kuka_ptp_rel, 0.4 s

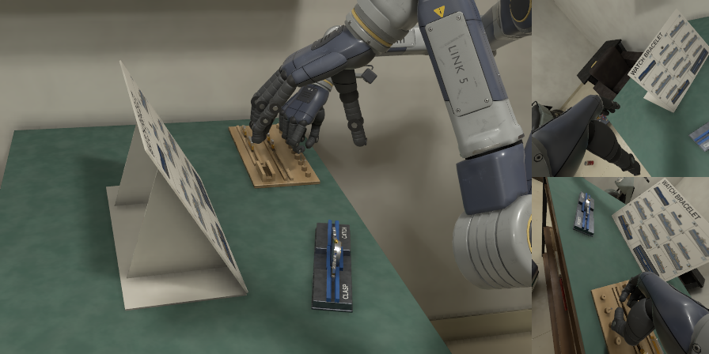R joints 68 63 -89 81 92 -62 -58, 498 -273 53, 3 -2 -100, 47 88 0, 4, tips 18 33 107, 18 60 108, 6 44 74, -10 40 66, -21 39 60. L joints 60 71 -35 111 62 -115 23, 437 320 342, 0 0 -100, -100 0 0, 96, tips 15 12 123, 21 -106 124, 4 -106 125, -13 -107 122, -28 -104 102. Torso joints 589. Base. Camera 370 1132 676, 13 -89 -44, -99 -16 3

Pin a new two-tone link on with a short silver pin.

R: PTP_REL {A1 -0.34, A2 -0.91, A3 -0.22, A4 -1.16, A5 -0.43, A6 0.45, A7 -0.59}
R: GRIP(3.4)
